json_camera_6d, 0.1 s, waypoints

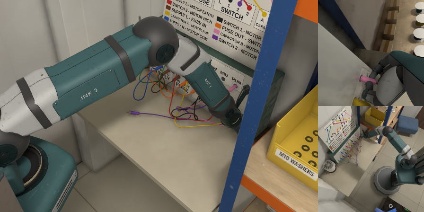R 286 59 1160, 17 -12 98, 57 82 0, 0, tips 18 36 106, 18 57 108, 7 44 65. Base. Camera 1717, 1 -72 -70
{"arm": {"position": [0.286, 0.059, 1.160], "rotation": [0.807, -0.553, -0.206, 0.566, 0.824, 0.004], "gripper": 0.000, "thumb": [0.018, 0.036, 0.106], "index": [0.018, 0.057, 0.108], "middle": [0.007, 0.044, 0.065]}, "base": [0.000, 0.000, 0.000]}

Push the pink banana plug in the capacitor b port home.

{"arm": {"position": [0.286, 0.057, 1.161], "rotation": [0.807, -0.554, -0.206, 0.567, 0.824, 0.006], "gripper": 0.001, "thumb": [0.020, 0.052, 0.096], "index": [0.023, 0.039, 0.096], "middle": [0.007, 0.044, 0.063]}, "base": [0.000, 0.000, 0.000]}
